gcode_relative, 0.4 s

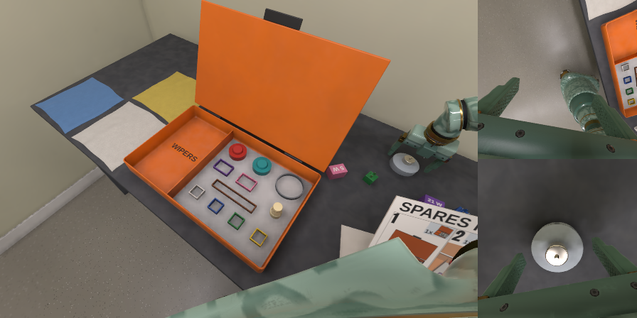R 350 -664 39, 5 -7 -100, -81 -58 0, 100. L 438 364 401, 0 0 -100, 0 -100 0, 110. Base. Head -17 54. Camera 118 -22 619, 56 -17 -81, -29 -96 0

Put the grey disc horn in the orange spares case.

T1 G91 G1 X0.4 Y0.2 Z-1.9
